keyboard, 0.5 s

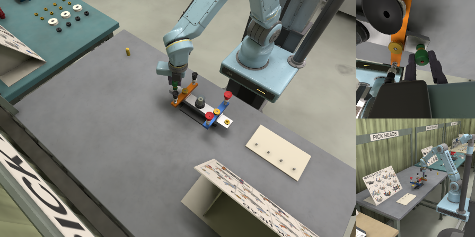R 5 676 558, 0 100 1, -99 0 16, 24. Base. Camera 775, 1 86 50, 100 -1 0

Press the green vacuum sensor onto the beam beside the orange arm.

> f8 x23
